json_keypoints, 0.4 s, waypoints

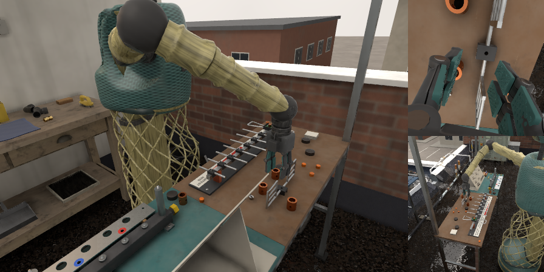R 727 -245 103, 0 0 -100, 95 -31 0, 47. Base. Camera 888 -1019 616, -46 77 -44, 87 49 -5
{"arm": {"points": [726.5, -244.4, 222.7, 694.6, -234.1, 102.7, 758.4, -255.1, 102.7]}, "base": [0.0, 0.0, 0.000]}

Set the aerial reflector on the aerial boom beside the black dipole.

{"arm": {"points": [745.5, -237.7, 182.9, 712.8, -232.3, 62.8, 779.0, -243.8, 63.0]}}
